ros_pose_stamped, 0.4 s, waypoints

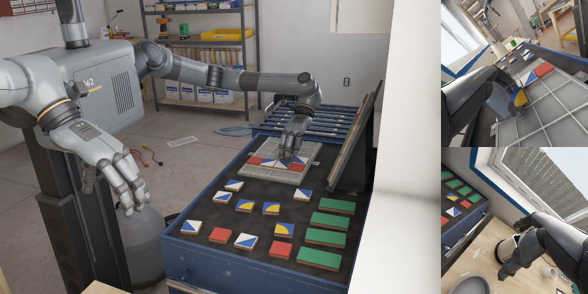R 418 -332 272, 0 0 -100, 100 0 0, 96, tips 17 -13 122, 29 106 123, 6 107 125, -18 107 121. L 504 356 33, -7 -24 -97, 1 97 -24, 40, tips 17 -17 123, 26 -73 125, 6 -73 125, -13 -42 57. Base. Camera 844 -728 597, -43 80 -42, 89 45 -7
right_pose: {position: {x: 0.4179, y: -0.3321, z: 0.2718}, orientation: {x: -0.706, y: -0.708, z: 0.002, w: 0.001}}
right_gripper: {position: 0.0960}
right_thumb: {thumb_x: 0.0169, thumb_y: -0.0127, thumb_z: 0.1219}
right_index: {index_x: 0.0291, index_y: 0.1060, index_z: 0.1235}
right_middle: {middle_x: 0.0056, middle_y: 0.1070, middle_z: 0.1246}
right_ring: {ring_x: -0.0180, ring_y: 0.1068, ring_z: 0.1211}
left_pose: {position: {x: 0.5043, y: 0.3563, z: 0.0335}, orientation: {x: -0.010, y: -0.992, z: 0.122, w: 0.035}}
left_gripper: {position: 0.0396}
left_thumb: {thumb_x: 0.0170, thumb_y: -0.0168, thumb_z: 0.1232}
left_index: {index_x: 0.0259, index_y: -0.0731, index_z: 0.1248}
left_middle: {middle_x: 0.0056, middle_y: -0.0727, middle_z: 0.1248}
left_ring: {ring_x: -0.0135, ring_y: -0.0419, ring_z: 0.0572}
base: {forward: 0.0000, left: 0.0000, turn_left: 0.000}

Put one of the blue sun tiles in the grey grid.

right_pose: {position: {x: 0.4180, y: -0.3322, z: 0.2716}, orientation: {x: -0.706, y: -0.708, z: 0.002, w: 0.001}}
right_thumb: {thumb_x: 0.0168, thumb_y: -0.0127, thumb_z: 0.1219}
left_pose: {position: {x: 0.5054, y: 0.3580, z: 0.0334}, orientation: {x: -0.010, y: -0.992, z: 0.122, w: 0.034}}
left_gripper: {position: 0.0252}
left_thumb: {thumb_x: 0.0176, thumb_y: -0.0266, thumb_z: 0.1218}
left_index: {index_x: 0.0259, index_y: -0.0684, index_z: 0.1240}
left_middle: {middle_x: 0.0056, middle_y: -0.0680, middle_z: 0.1238}
left_ring: {ring_x: -0.0132, ring_y: -0.0411, ring_z: 0.0576}
